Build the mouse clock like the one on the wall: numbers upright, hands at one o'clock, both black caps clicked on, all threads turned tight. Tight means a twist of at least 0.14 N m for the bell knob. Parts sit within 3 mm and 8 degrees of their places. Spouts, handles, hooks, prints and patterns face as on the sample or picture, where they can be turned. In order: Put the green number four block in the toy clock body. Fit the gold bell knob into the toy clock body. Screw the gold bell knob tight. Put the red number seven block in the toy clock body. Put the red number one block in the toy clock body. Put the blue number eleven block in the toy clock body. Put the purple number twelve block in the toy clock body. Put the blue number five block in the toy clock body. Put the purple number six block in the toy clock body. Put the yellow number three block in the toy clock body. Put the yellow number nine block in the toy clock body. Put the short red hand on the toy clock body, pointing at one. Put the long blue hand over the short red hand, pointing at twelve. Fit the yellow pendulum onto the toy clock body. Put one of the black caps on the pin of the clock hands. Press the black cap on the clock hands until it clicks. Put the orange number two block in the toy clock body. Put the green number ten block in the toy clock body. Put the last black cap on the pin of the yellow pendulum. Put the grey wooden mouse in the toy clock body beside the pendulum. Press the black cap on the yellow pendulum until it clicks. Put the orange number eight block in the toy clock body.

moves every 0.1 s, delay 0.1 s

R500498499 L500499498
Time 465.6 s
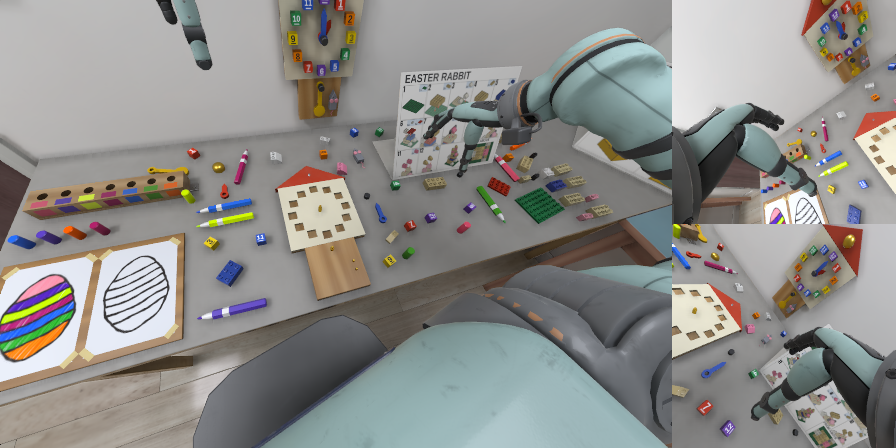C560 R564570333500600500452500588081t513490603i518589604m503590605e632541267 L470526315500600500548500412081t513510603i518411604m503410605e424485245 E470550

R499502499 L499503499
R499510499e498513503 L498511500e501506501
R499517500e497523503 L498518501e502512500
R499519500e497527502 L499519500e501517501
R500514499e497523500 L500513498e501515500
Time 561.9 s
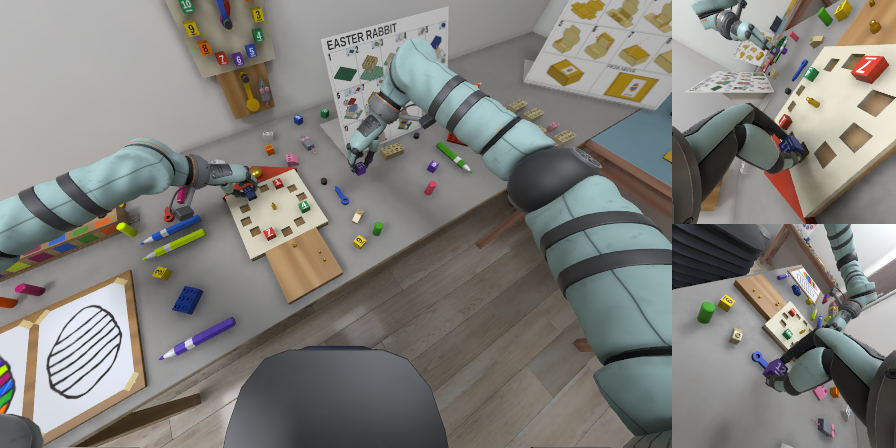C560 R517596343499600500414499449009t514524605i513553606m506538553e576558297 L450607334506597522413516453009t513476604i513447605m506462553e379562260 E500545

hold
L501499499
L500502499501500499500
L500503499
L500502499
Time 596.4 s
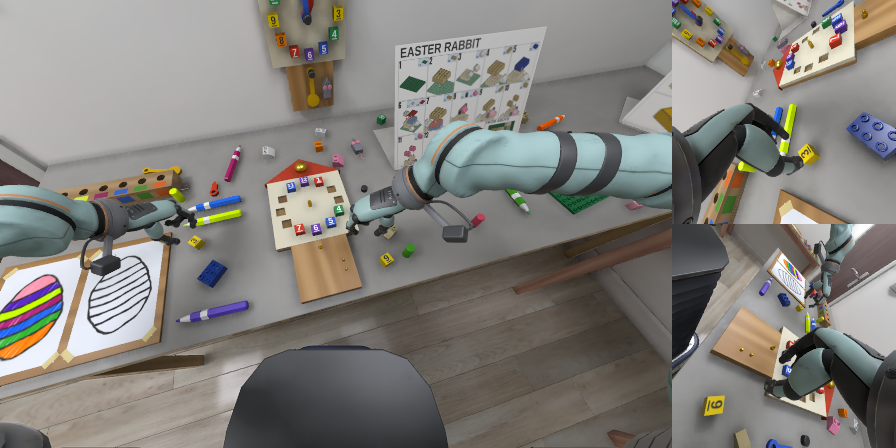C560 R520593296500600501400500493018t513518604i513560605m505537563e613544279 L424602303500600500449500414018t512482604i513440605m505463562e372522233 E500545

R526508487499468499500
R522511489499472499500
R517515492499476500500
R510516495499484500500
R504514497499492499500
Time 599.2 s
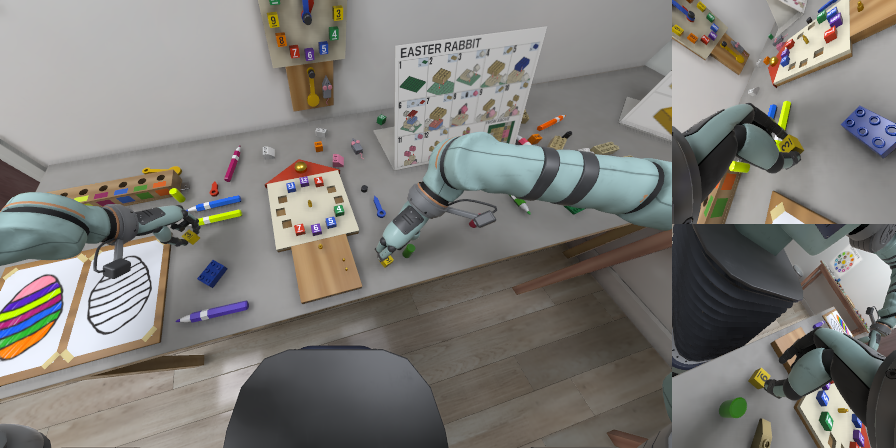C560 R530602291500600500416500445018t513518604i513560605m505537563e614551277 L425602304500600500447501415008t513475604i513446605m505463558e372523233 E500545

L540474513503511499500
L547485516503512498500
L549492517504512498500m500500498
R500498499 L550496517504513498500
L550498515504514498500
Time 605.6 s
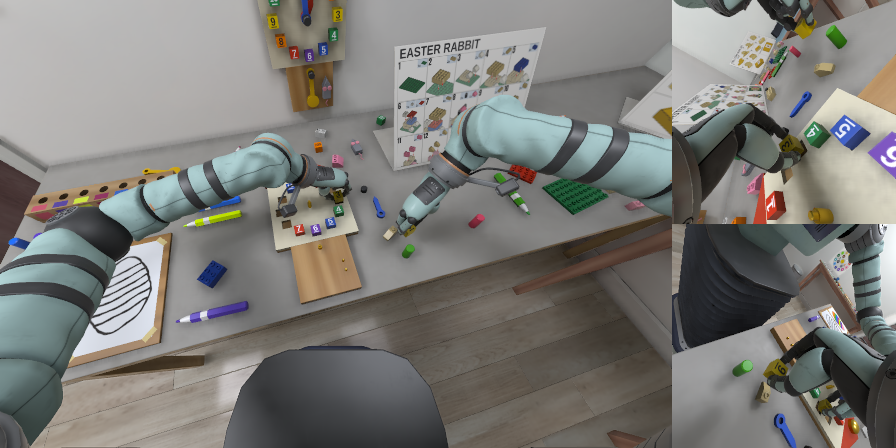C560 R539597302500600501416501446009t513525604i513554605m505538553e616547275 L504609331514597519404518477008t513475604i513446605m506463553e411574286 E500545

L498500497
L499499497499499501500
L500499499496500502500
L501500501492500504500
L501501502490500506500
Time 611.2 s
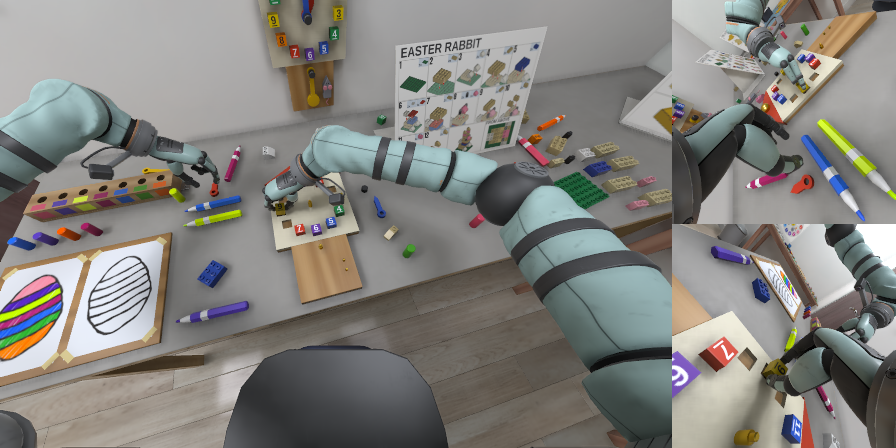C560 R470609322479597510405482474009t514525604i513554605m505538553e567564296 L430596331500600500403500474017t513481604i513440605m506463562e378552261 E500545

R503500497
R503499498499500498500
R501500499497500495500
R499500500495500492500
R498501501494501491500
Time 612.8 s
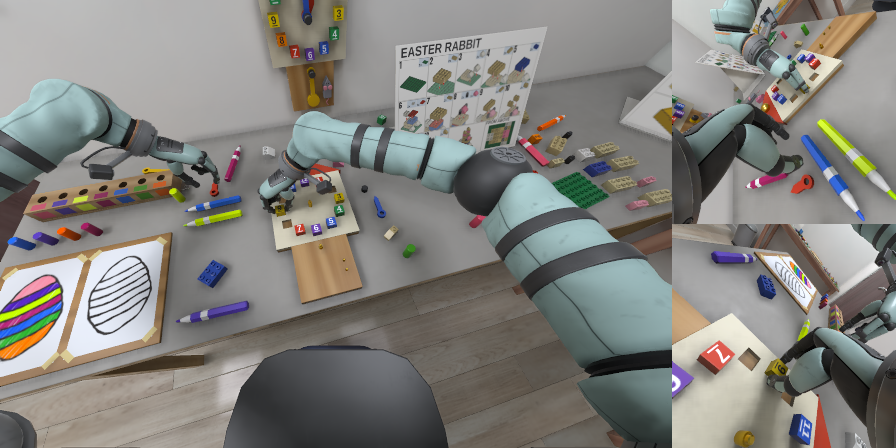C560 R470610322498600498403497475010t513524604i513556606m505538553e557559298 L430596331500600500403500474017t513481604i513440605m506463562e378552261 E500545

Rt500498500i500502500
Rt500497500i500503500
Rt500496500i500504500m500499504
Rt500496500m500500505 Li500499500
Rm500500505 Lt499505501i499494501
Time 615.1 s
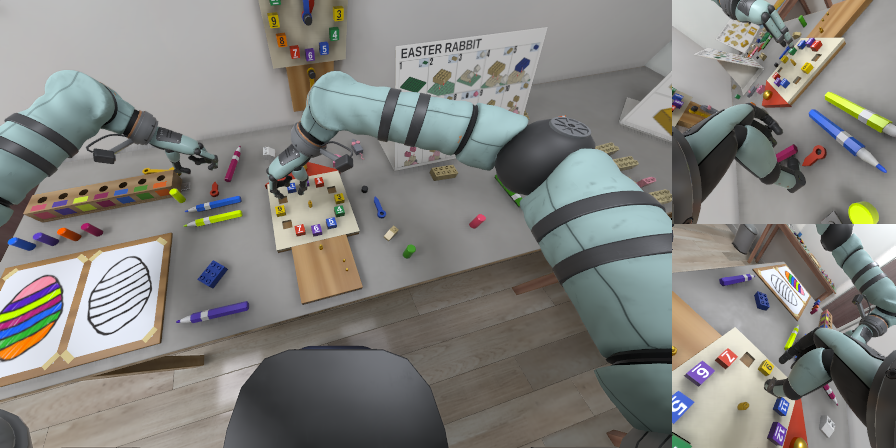C560 R484594322499600500403499476018t513518604i513561606m505536562e574548298 L423603344500600500402500481021t513485591i514439591m506463562e386559270 E500545

R529503499500500499500 L500506499t500499500
R517505499500500499500 L500501499500501500500i500503500
R509504499 Lt501498500
Lt501496500
R501499499 Lt500499500i500501500
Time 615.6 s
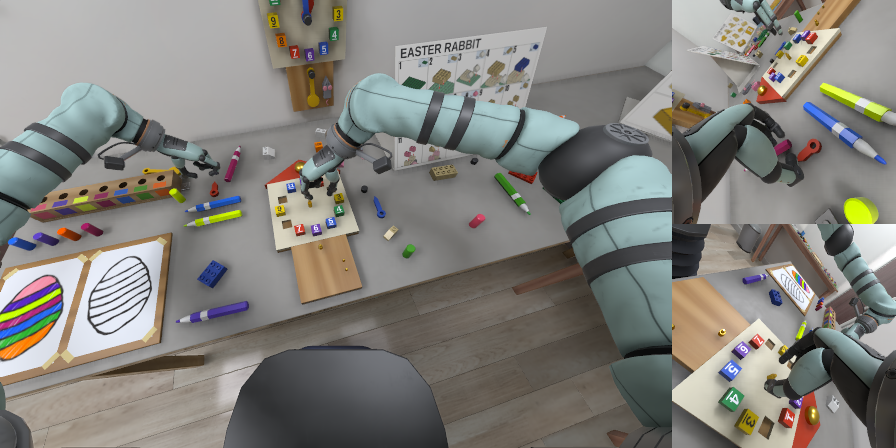C560 R495596322500600500403500476018t513518604i513561606m505536562e581550296 L422606344500600500402500482016t514481591i514443591m506463562e386560271 E500545

hold
Lt500500499
L501504499t500499500
L502513499t500499500
R501499499 L502520499501500500500t500497499i500503499m500500499
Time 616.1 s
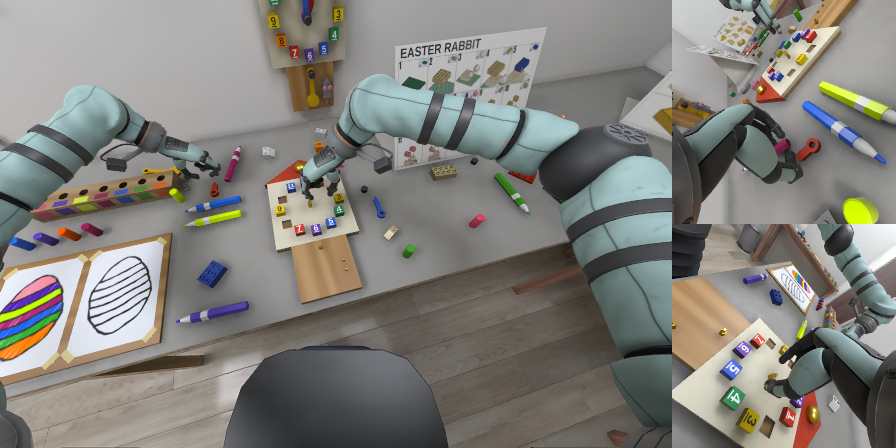C560 R495596322500600500403500476018t513518604i513561606m505536562e581550297 L422609344500600500402500482013t514479590i514444591m506463562e386561271 E500545

L501521499t500498500i500499500m500500501
L501518499m500500501
L501514499i500500501
L501509498t501496500i501504500
L501504498t501495500
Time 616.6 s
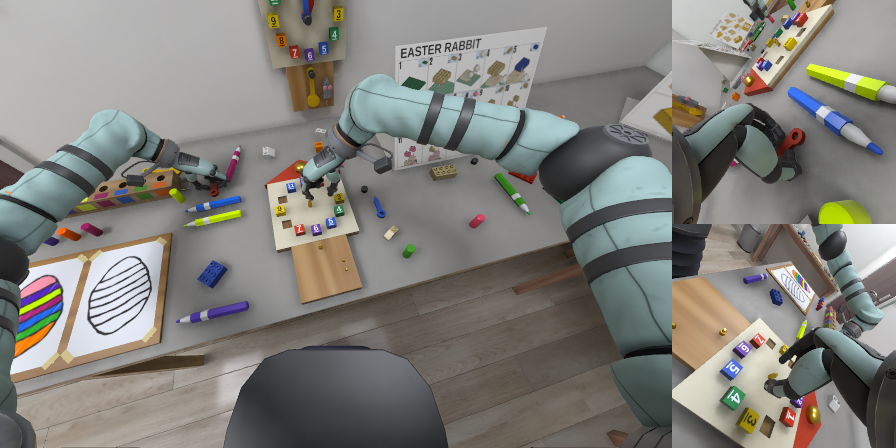C560 R495596322500600500403500476018t513518604i513561606m505536562e581550296 L423618344500600500402500482010t514477590i515445592m506463563e388566271 E500545

L501501499i500505500
Li500504501
Li500504501
Lt500502500i500500501
Lt500500499i500501499m500500498
Lt500498499i500502499m500500497
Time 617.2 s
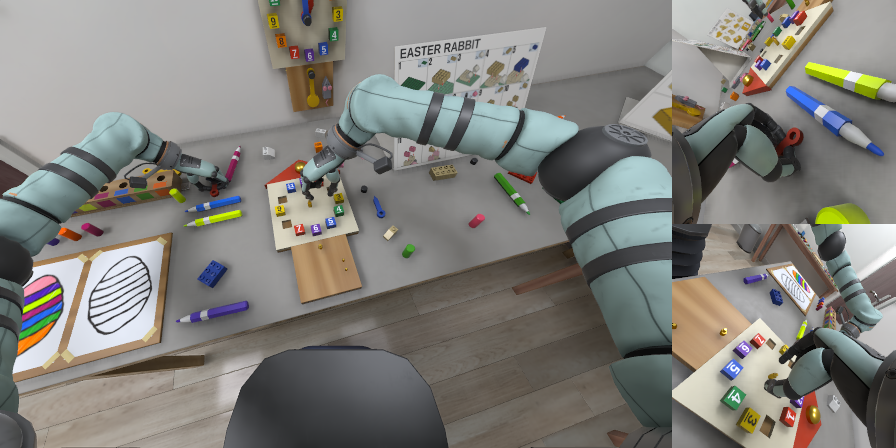C560 R495596323500600500403500476018t513518604i513561606m505536562e581550297 L423619344500600501402500482005t515474590i515450591m506463563e388567271 E500545

Lt500497499i500503499
Rt500498500i500502500 Lm500500497
Rt499491501i499510501 Lt500497499m500500497
Rt500481501i500520500
Rt500476499i500524498 Lm500500497
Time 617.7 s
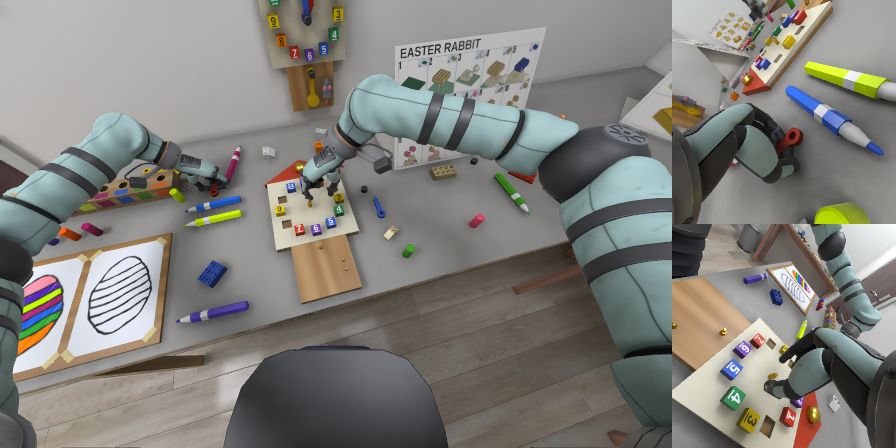C560 R495596322500600500403500476026t513513605i512567606m505536562e581550297 L423619344500600501402500482004t515473590i515451590m506463558e388567271 E500545

Rt500480498i501518497
hold
Li500503500m500499498
hold
hold
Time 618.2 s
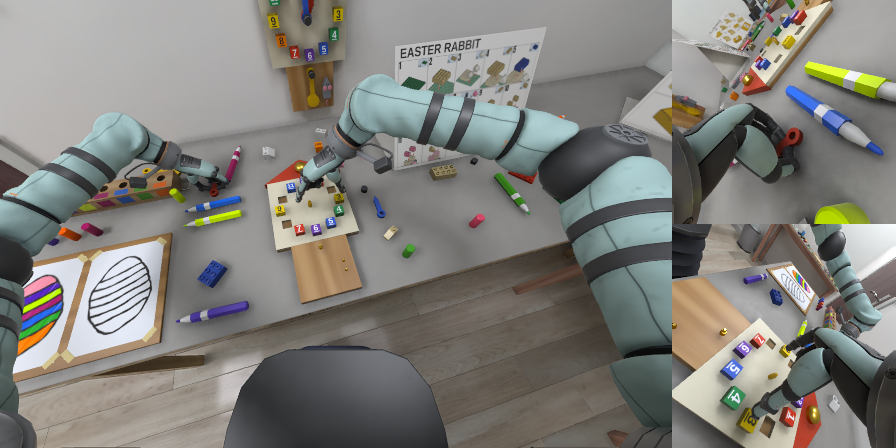C560 R495596322500600500403500476060t512490603i513589604m505536562e581550297 L423619344500600501402500482004t515473590i515451591m506462554e388567271 E500545

hold
hold
R508494500t500507501i500492501 L500490499
R516489501t501510498i500486494 L500478499
R529489503t500512493i500484488 L501463499t501496499i501504498
R540493503500501500500t500512488i500488488 L504454498500501501500
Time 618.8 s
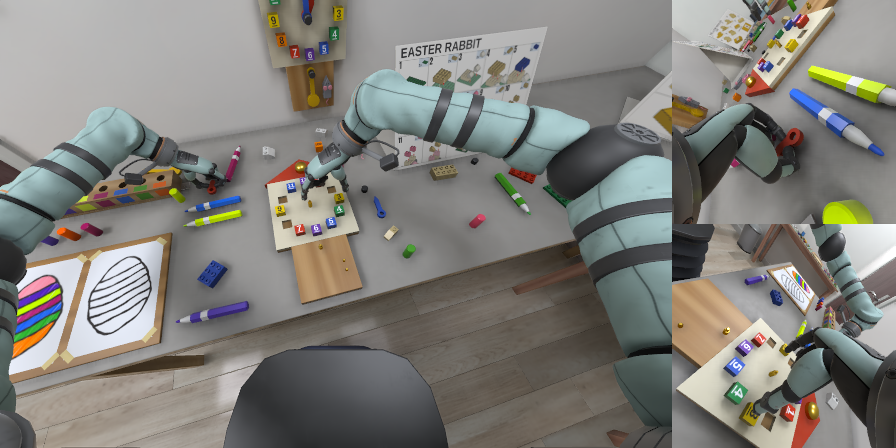C560 R500594323500600500403500476046t513498603i513576602m505536562e587548295 L423613344500600500402500482004t515473590i515451592m506462554e387562270 E500545

R547497504t500511489i501490493 L516454495500504500500
R549500505t501512493i501490498 L530460493501506500500
R547508505t501511496i501490499e527502485 L541472491501508500500
R541515504499501500500i500495499 L548484490501509499500
R529520503t501508499i501495499 L552493489501510499500
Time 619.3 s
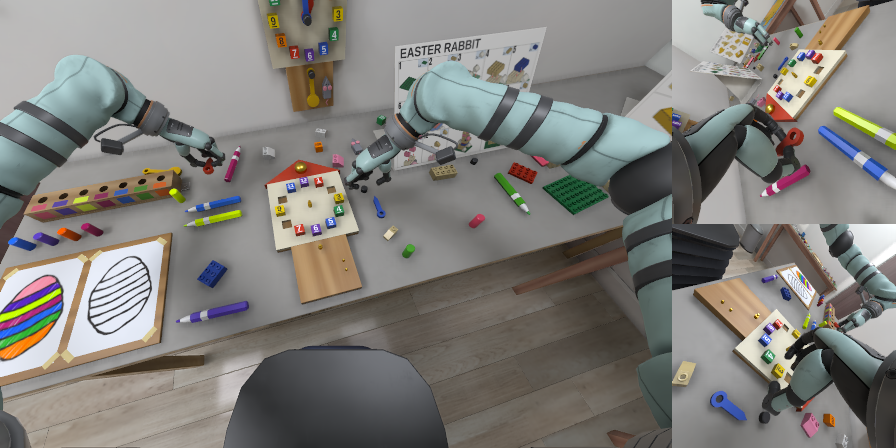C560 R524595326499600500403500477019t514516591i514560592m505536562e603549286 L436593341499600502400500492004t515473590i516451591m506462554e388556274 E500545

R516522501t499498500i500499500 L553497489501510500500
R507519500t499496500i500498500 L553499489501510500500e520504519
R502513499t500501500i500498500 L553499488501510499500
R500505499 L553499488501510499500
R500500499 L552501489501510499500
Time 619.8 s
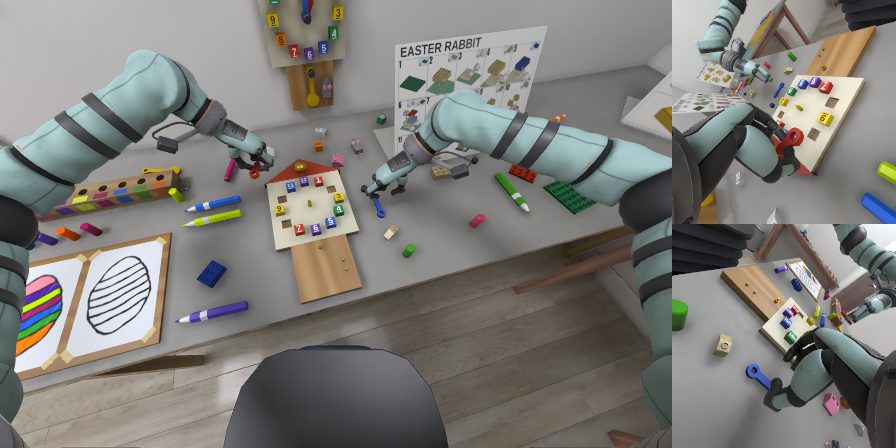C560 R530605326500600499403499478016t514518591i514556591m505536562e605554284 L466592335500600504401500511004t515473590i516451591m506462554e399558284 E500545

Rt501503500i500500501 L549509489501509500500
Rt500501499i500498499m500500499 L545516490501508500500
Rt500501500i500500501m500501500 L531523492501506499500
Ri500499500 L516526495501504499500
Rt500503499i500497499m500500499 L506522498
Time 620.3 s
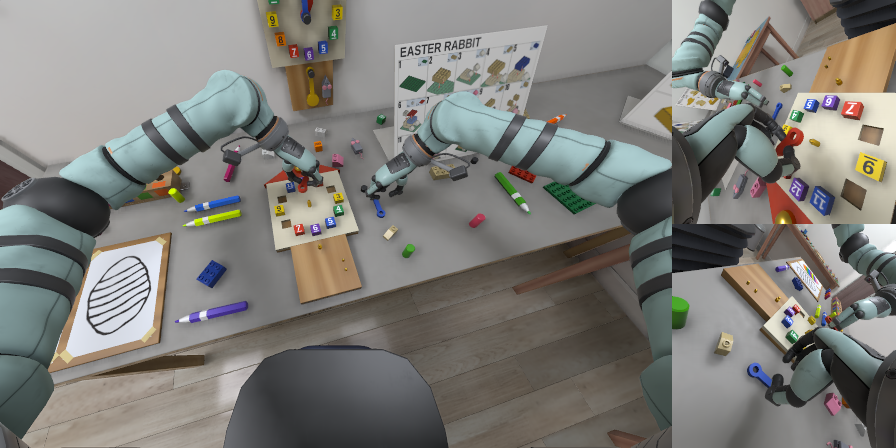C560 R530605326500600500403499478012t514522590i514555592m505537562e605554284 L488601330501600505403500526004t515473590i516451591m506462554e411566289 E500545

Rt500501500i500501500m500500501 L501515499500501500500
Ri500501500 L499507499
Rm500500501
hold
hold
hold
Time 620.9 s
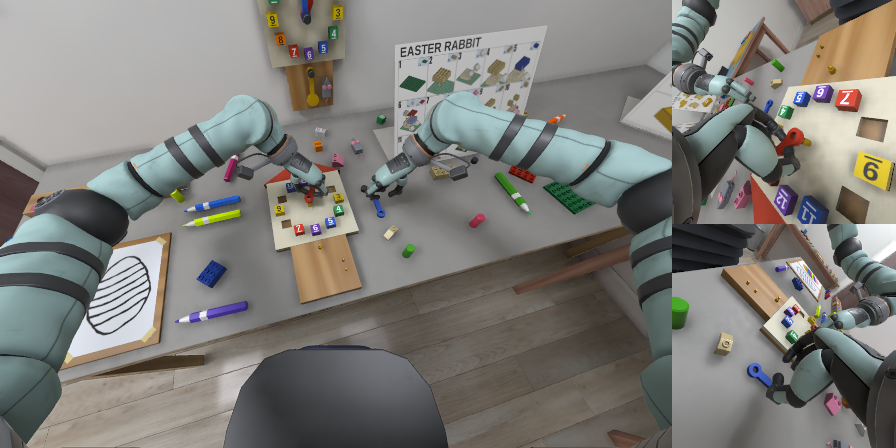C560 R530605326500600500403500478011t514523590i515555591m505537563e605554284 L489607330501600505404500527004t515473590i516451591m506462554e412568289 E500545

hold
R498498499 L499499499
L498499499
R499499499
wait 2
R500507499
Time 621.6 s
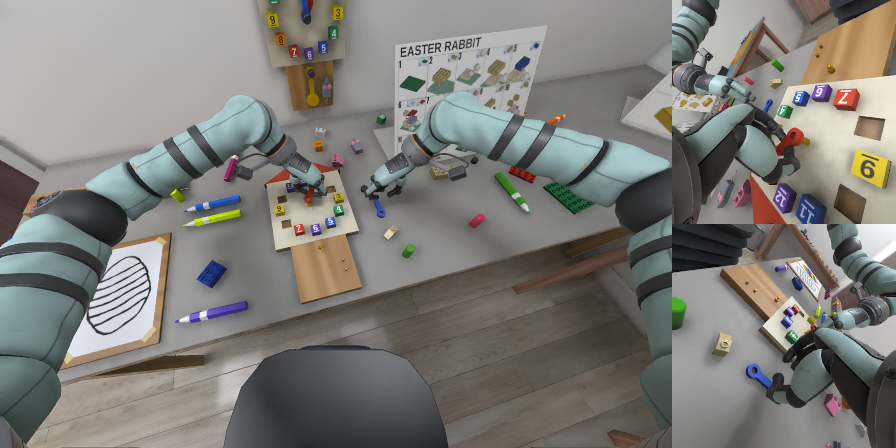C560 R530605326500600500403500478011t514523590i515555591m505537563e605554284 L488608330501600505404500527004t515473590i516451591m506462554e412568289 E500545

R500516499501500499500
R500521499
R499522499
R499518499
R500512499t500502500i500497500
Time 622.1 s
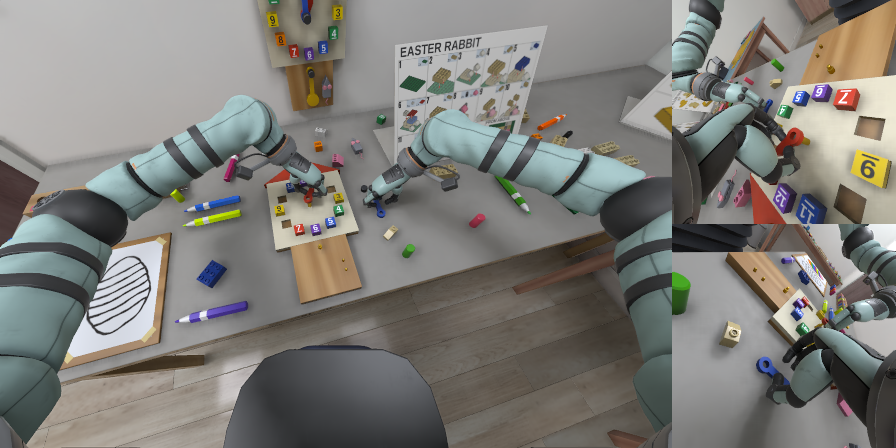C560 R530615327500600500403500478011t514523590i515555591m505537563e603560284 L488607330501600505404500527004t515473590i516451591m506462554e412568289 E500545

R500507499t500505500i500495500
R500504499
Ri500495500
Ri500496501
Rt500501500i500496501
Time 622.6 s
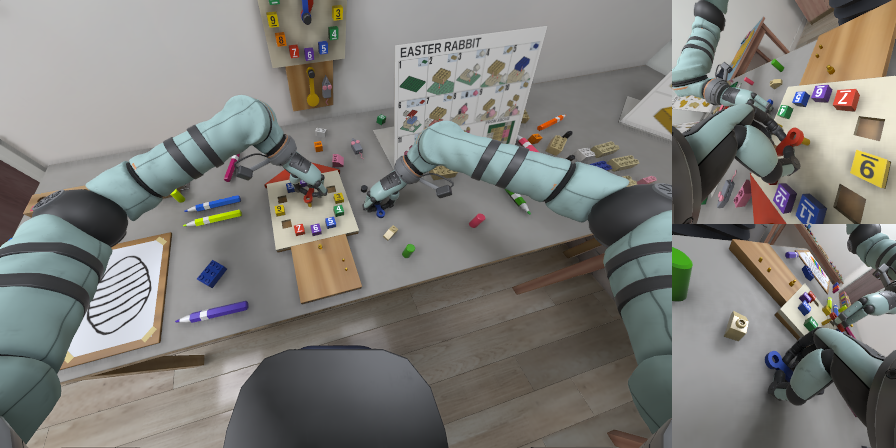C560 R530619327500600500402500478003t514527590i515550591m505537563e603562284 L488608331501600505404500527004t515473590i516451591m506462554e412568289 E500545

Rt500499500i500500499m500500499
Rt501501499i501499499m500500497
Ri500499499
R501499499t501503499i500497500m500500497
R501491499m500500497 L500498498501500499500
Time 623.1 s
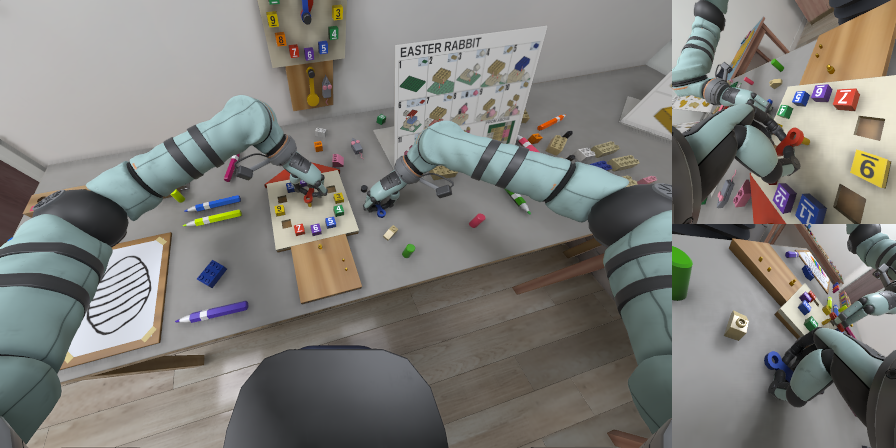C560 R530619327500600500403500478003t515527590i516549590m506537560e603562284 L488608331501600505404500527004t515473590i516451591m506462554e412568289 E500545

R500480499 L500498498501501499500
R499468498t500503499i501496499m500500497e502481503 L500498499
R500461498
R500463499t500504499m500500497
R500468499
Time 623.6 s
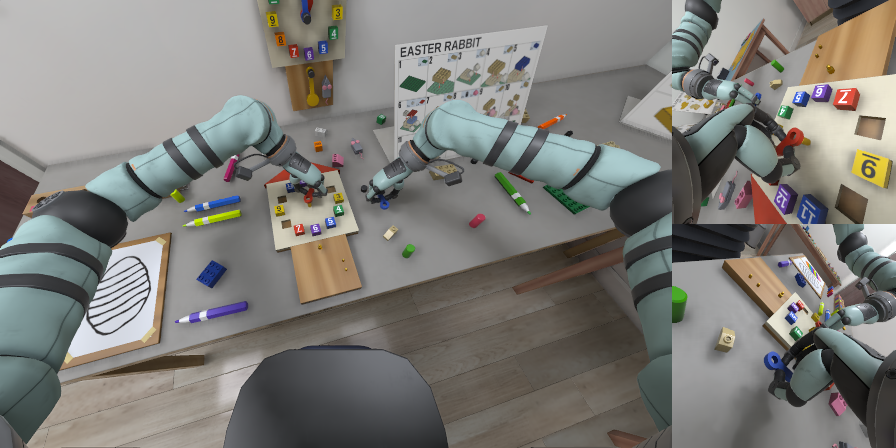C560 R530605326500600501403501478002t515528590i516548592m506537556e605552285 L488607330502600506404500528004t515473590i516451591m506462554e412568289 E500545

R500476499
R500484499
hold
R500497499 Lt500497500i500505498
L500498499
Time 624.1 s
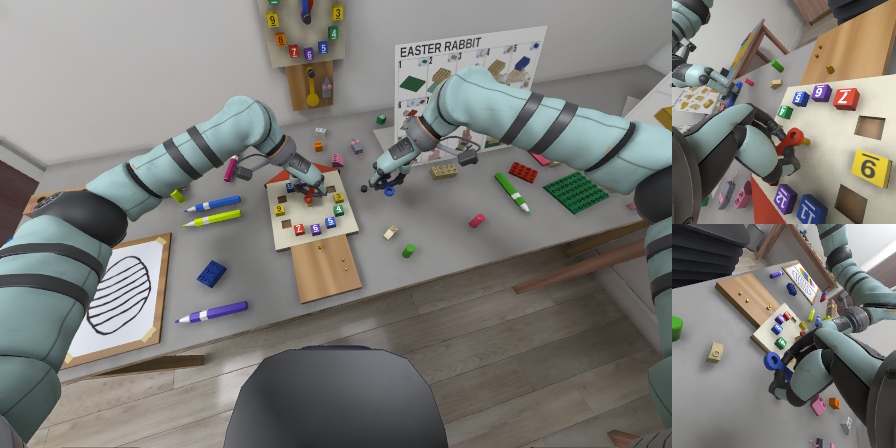C560 R530596326500600500403501478002t514528590i516548592m506537554e605549285 L488607330502600506404500528004t515473590i516451591m506462554e412568289 E500545

hold
hold
L500498499499500498500
L500498500498500496500
L500501500
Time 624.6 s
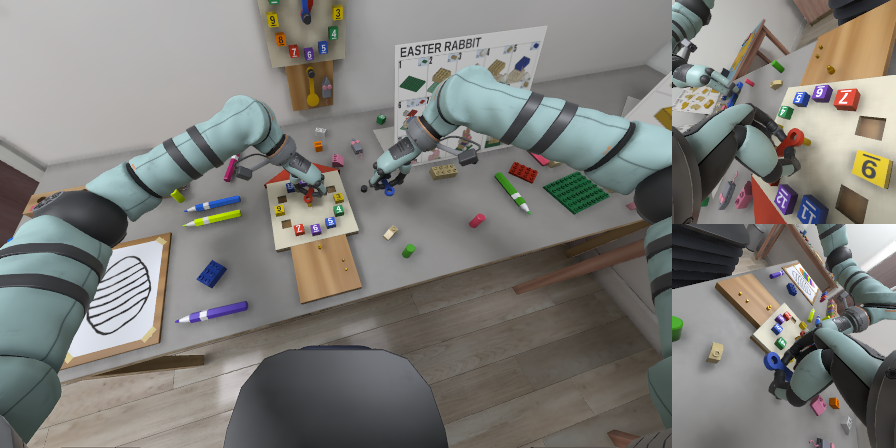C560 R530596327500600500403500478002t514528590i516548592m506537554e605549285 L488607330504600505404502528004t515474591i515452591m506462554e412569288 E500545

L500503499
L500503498
L500503498
L500503499
L499502500
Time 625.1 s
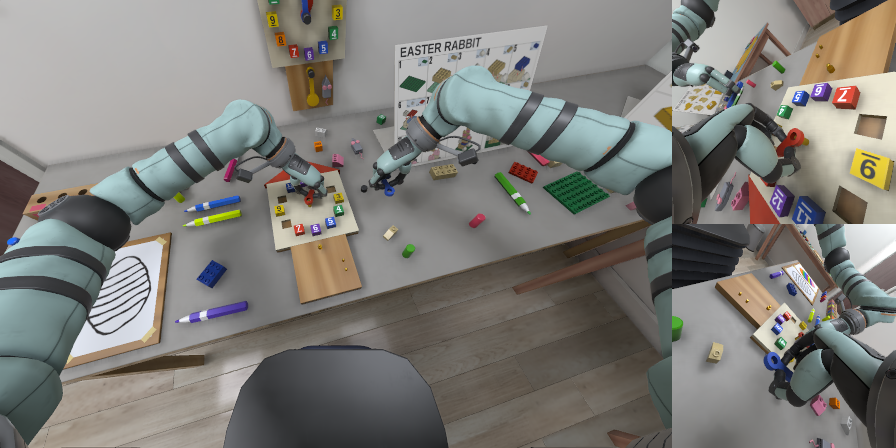C560 R530596326500600500403500478002t514528590i516548592m506537554e605549285 L489609330505600504404504528004t515474591i515452591m506462554e412571288 E500545

L499501499497500501500
L500501499495500501500
L500502499496500501500
L500504499
L500504499
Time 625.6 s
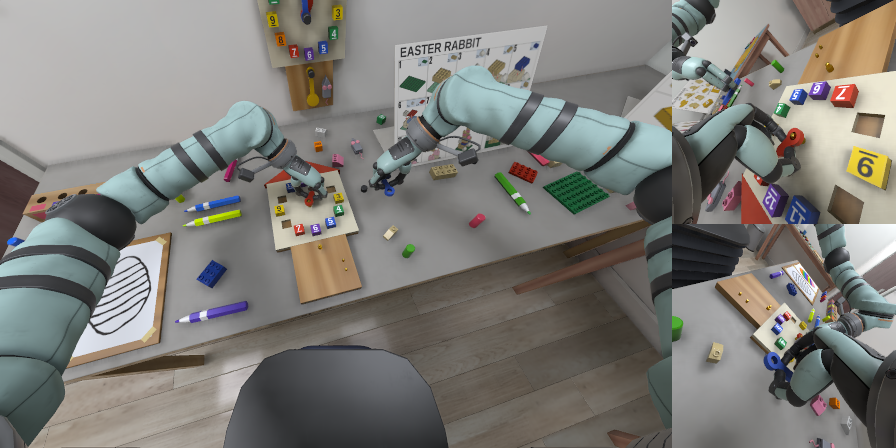C560 R530596327500600500403500478002t514528590i516548592m506537554e605549285 L488611330504600499404504528004t515474591i515452591m506462554e414571289 E500545

L500504499
Rt501503499i500496497m500501500 L500503499
L500501499
hold
hold
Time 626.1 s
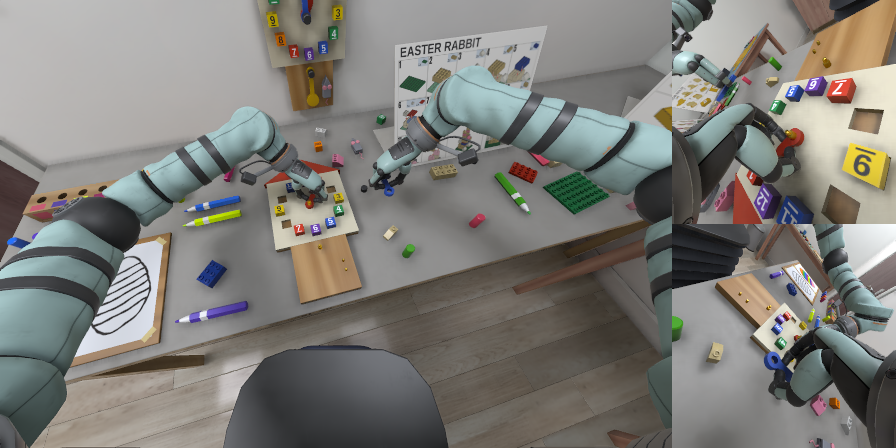C560 R530596326500600500403500478003t515528590i515548591m506538554e605549285 L489614330504600498404504528004t515474591i515452591m506462554e414572288 E500545

Lt500497499i500502499
Lt500499500i500501500
Lt500501500i500499500
Lt500502500i500498500
Lt500503500
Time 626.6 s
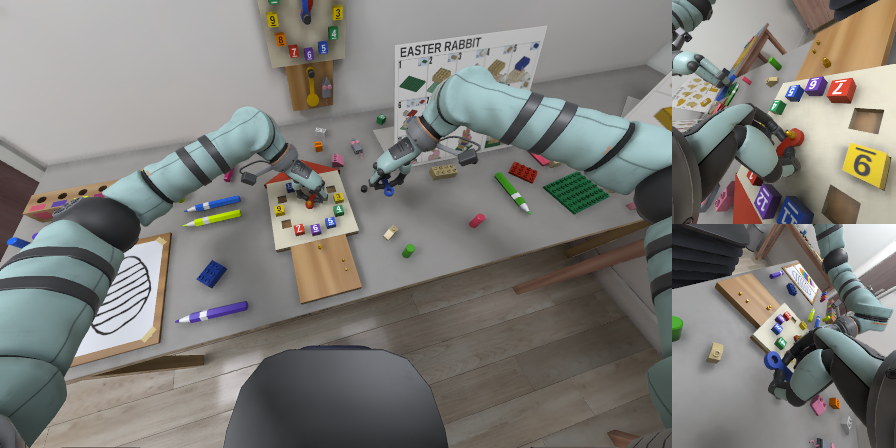C560 R530596327500600500403500478003t515528590i515548591m506538554e605549285 L489614330504600499404504528006t515475591i515450592m506462554e414572288 E500545

Lt500503500i500497500
Lt499504500i499494500m500501502
Lt499502500m500501505
Lm500501506
Lt500499500m500500505
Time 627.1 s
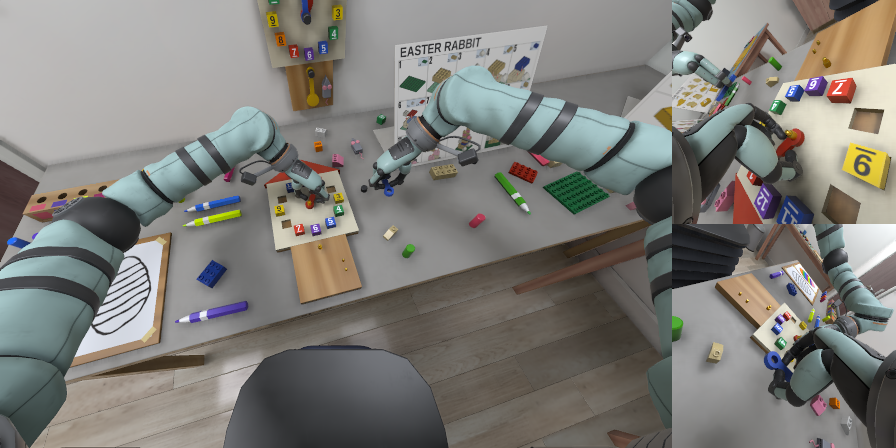C560 R530596326500600500403500478003t515528590i515548591m506538554e605549285 L489614330504600499404504528012t514479591i514444592m506463557e414572288 E500545

Lm500500504
hold
Lt500500499
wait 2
R492494500 L499487499t500499500i500501500
R483490501 L498473499500499500500
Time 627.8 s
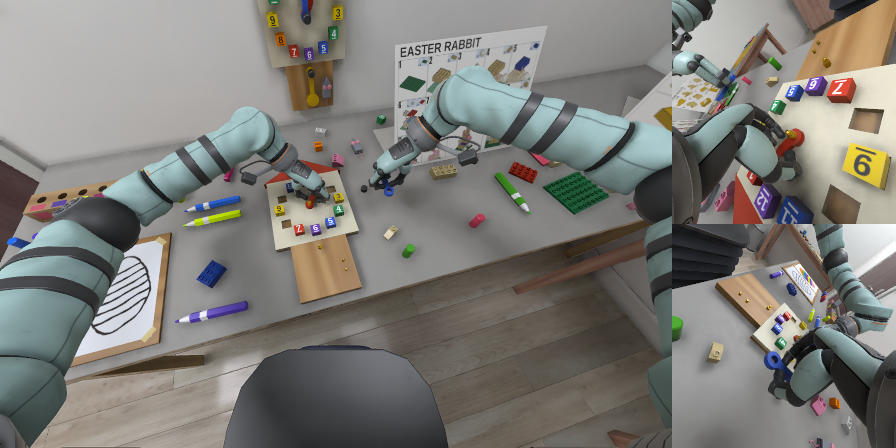C560 R529596327500600500403500478003t515528590i515548591m506538554e604548285 L489613330504600498404504528012t514478590i514444592m506464562e414571289 E500545

R472490501501500501500 L492461500500494500500
R462492501 L482454503500489500500
R455495502502499500500 L465462507499483501500
R451498503502499500500e460500518 L449476511499479501500
R450500503502499501500e459501516 L442488513499476500500
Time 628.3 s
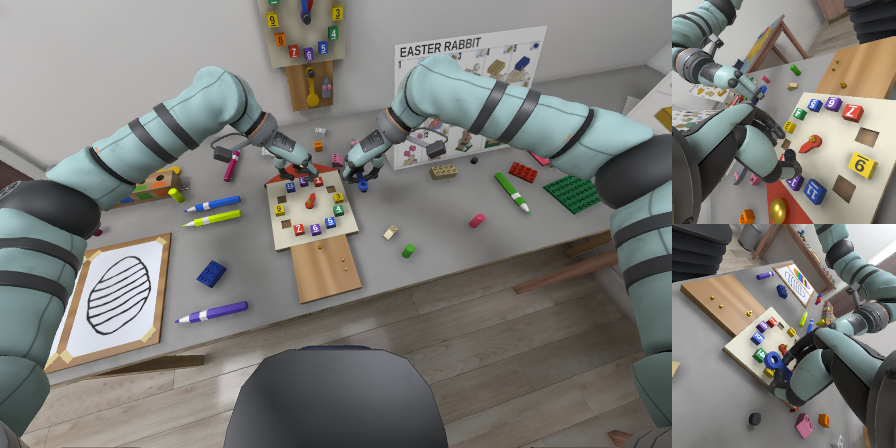C560 R510593328500600502403500477003t515528590i515548591m506538554e589548294 L477594333503600499400503507011t514477591i514444592m506464562e400560285 E500545

R451503502e458504513 L440495514500475501500
R456511502502500501500 L441498513500474501500
R462518502502500501500 L443498513499473501500
R476524500502500501500 L443499513499473501500
R489525500 L443499513500473502500
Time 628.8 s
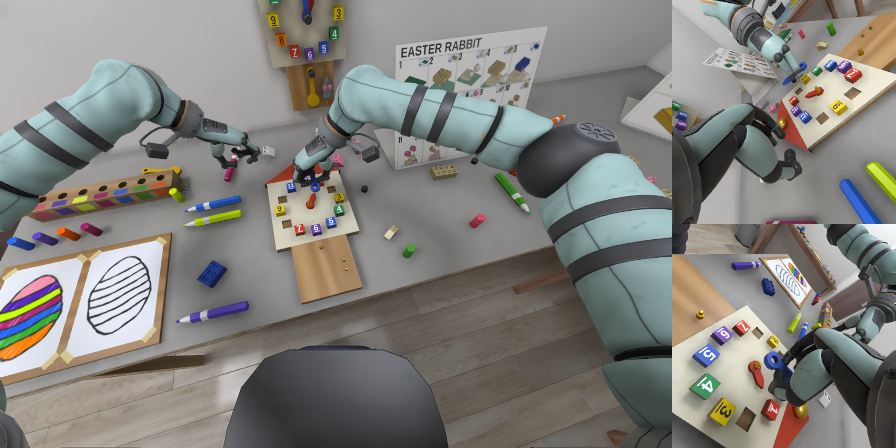C560 R487599330499600504403500476003t515528590i515548591m506538554e570553298 L445592342503600499409502459011t514477591i514445592m506464562e384554270 E500545

R498520499 L443498513500472502500
R501513499 L443498513500472501500e488487484
R501505499 L443498513500472501500
R501500499 L442498513500473502500
L442499513500474502500
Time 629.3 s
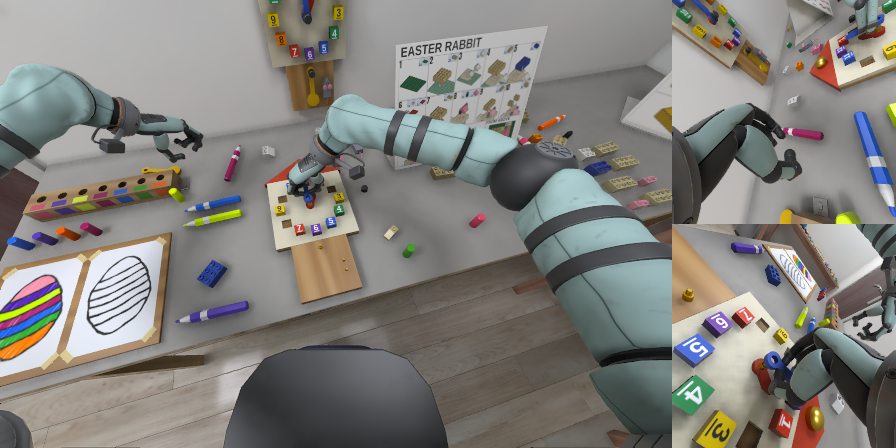C560 R485607331499600505403500476003t515528590i515548591m506538554e569557298 L412592350502600499442500418011t514477591i514445592m506464562e377548261 E500545

L442499513500474501500
L443503514501476501500
L446509513501478502500
L459518509500481502500
L473524506500486501500
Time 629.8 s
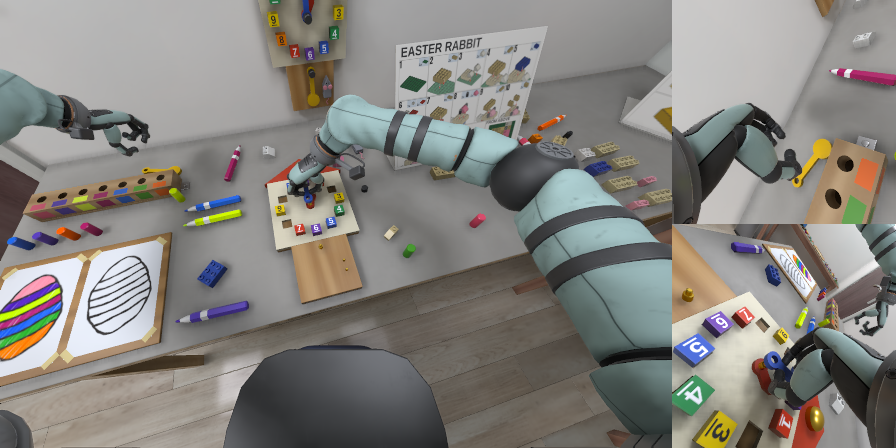C560 R485607331499600505403500476003t515528590i515548591m506538554e569557298 L381596357501600500484500401011t514477591i514445592m506464562e378549262 E500545

L487523503500492501500
L498517500500496501500
L502509499
hold
hold
